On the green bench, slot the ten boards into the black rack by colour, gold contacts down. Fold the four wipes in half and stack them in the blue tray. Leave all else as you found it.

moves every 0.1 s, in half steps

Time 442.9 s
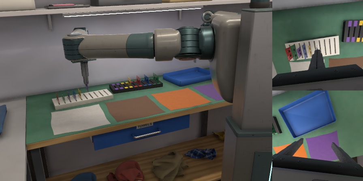C520 R605596635500600500600500496128e677538590 L428608590500600500591500542000e441542505

L564492552500506500500e510510556
L575494560500508500500e514510564
L586496569500508500500
L594496575500508500500
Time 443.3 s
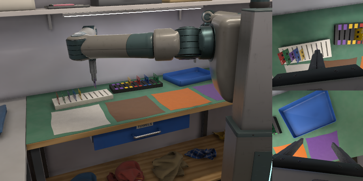C520 R605596635500600500600500496128e677538590 L439607599500600500592500539000e442544514

L598496580502510501500
L599496581502510501500
L594496578500510500500
L589496572500508500500
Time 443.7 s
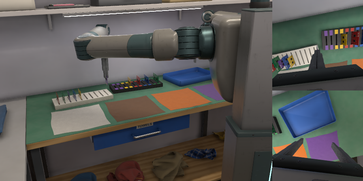C520 R605596635500600500600500496128e677538590 L454607613500600500594500534000e447547528

L579498565500506500500
L570498554
L555504543502502501500
L545510534e523504540
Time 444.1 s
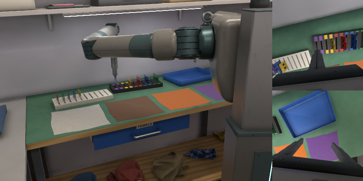C520 R605596635500600500600500496128e677538590 L466608623500600500595500531000e453549539

L532520524
L521526515
L513526506
L506520502
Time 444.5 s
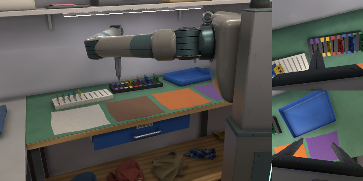C520 R605596635500600500600500496128e677538590 L470612626500600500595500531000e454550542

L503512499
hold
L502500497
hold
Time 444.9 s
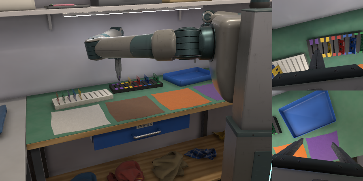C520 R605596635500600500600500496128e677538590 L470614626500600500595500531000e455550542

hold
hold
L504500498
L504504498
L504508498
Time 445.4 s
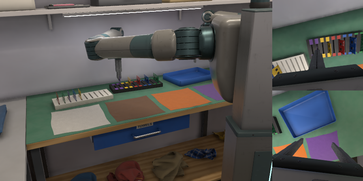C520 R605596635500600500600500496128e677538590 L470614626500600500595500531000e455551542

L504510498
L502512497
L502512497
L501512498
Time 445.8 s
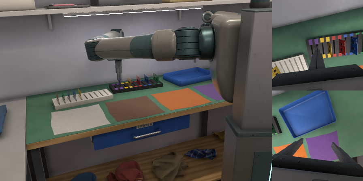C520 R605596635500600500600500496128e677538590 L470617626500600500595500531000e455551542

L501510498
L501512498
L501512498
L502512497
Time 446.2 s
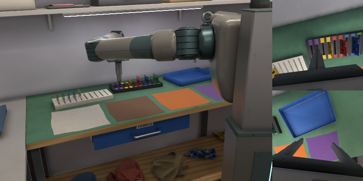C520 R605596635500600500600500496128e677538590 L470619626500600500595500531000e455552542

L504512498
L504512498
L501514498
L501498498
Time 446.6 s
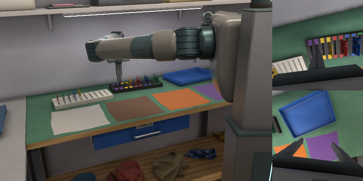C520 R605595635500600500600500496128e677538590 L470620626500600500595500531000e455553542

hold
hold
hold
hold
hold
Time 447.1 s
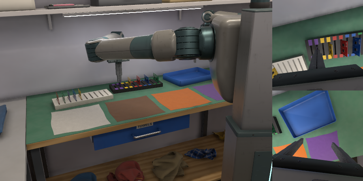C520 R605596635500600500600500496128e677538590 L470620626500600500595500531000e455553542

L501498498500500500519
hold
hold
hold
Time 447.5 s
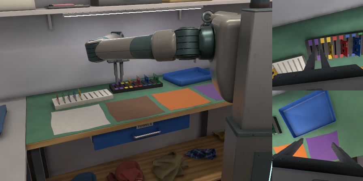C520 R605596635500600500600500496128e677538590 L470620626500600500595500531020e455553542

L504488498
L502478497
L502460497
L501448496
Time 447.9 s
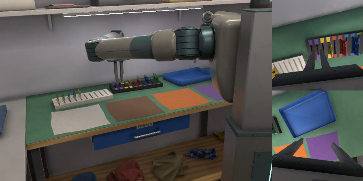C520 R605596635500600500600500496128e677538590 L470617626500600500595500531020e455552542

L497442493
L491446489
L479458481
L467470470500498500500
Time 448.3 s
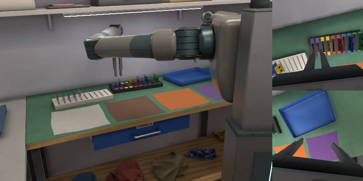C520 R605596635500600500600500496128e677538590 L469609625500600500595500531020e454549541

L450482456
L436490445500496500500
L420496432500494500500
L409496424500492500500
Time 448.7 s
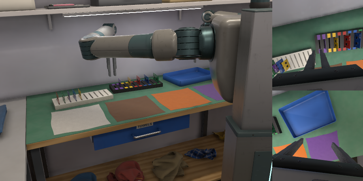C520 R605596635500600500600500496128e677538590 L459607617500600500595500533020e449548532

L403498418500492500500
L400496416500492500500
L401498414500492500500
L398496415500492500500
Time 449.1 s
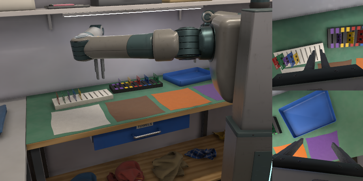C520 R605596635500600500600500496128e677538590 L443607604500600500593500537020e444546518

L400496416500492500500
L402496417
L410500423499494502500
L422504434
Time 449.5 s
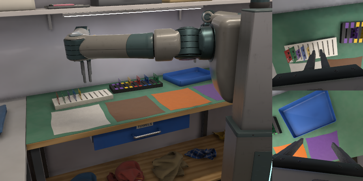C520 R605596635500600500600500496128e677538590 L427607591500600500591499540020e441542506

L439512448499496502500
L457518463
L474520475
L488520486
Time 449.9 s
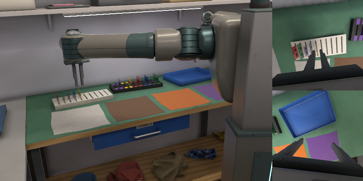C520 R605596635500600500600500496128e677538590 L418610584500600500591500542020e440541501

L496514492
hold
hold
hold
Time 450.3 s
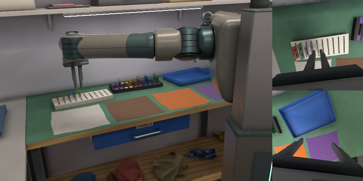C520 R605596635500600500600500496128e677538590 L417612583500600500591500542020e440541501

hold
L501500498
L501504498
L501514498
L502522497
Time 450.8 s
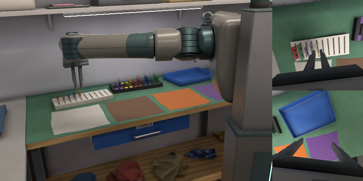C520 R605596635500600500600500496128e677538590 L417614583500600500591500542020e440541501

L502528497
L503528499
L503522499
L503516499
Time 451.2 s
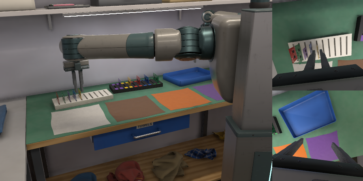C520 R605596635500600500600500496128e677538590 L417619583500600500591500542020e440542501

hold
L502502497
hold
L502496497500500500481
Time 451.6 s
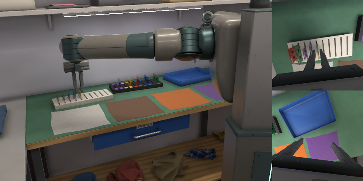C520 R605596635500600500600500496128e677538590 L418620583500600500591500542020e440542501

L501496498
hold
hold
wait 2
L502492497
